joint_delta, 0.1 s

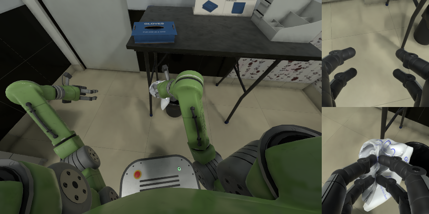R joints -20 -46 95 93 40 -119 131, 480 -51 614, 67 24 -70, 34 -94 0, 0, tips 19 -4 148, 18 11 148, -18 7 148, -18 -8 148. L joints 34 -18 90 53 78 -121 86, 557 345 551, 61 -29 -73, -43 -90 0, 60, tips 18 38 146, 18 -38 147, -18 -38 147, -18 38 147. Torso joints 183. Base. Head -7 56. Camera 102 -8 1018, 55 -7 -83, -12 -99 0

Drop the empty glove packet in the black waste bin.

R503508497493499503498500t500515492i500479490m500480490r500520490 L500502504497502496504501i500500500m500500500r500500500 T496 B500500500 E501500
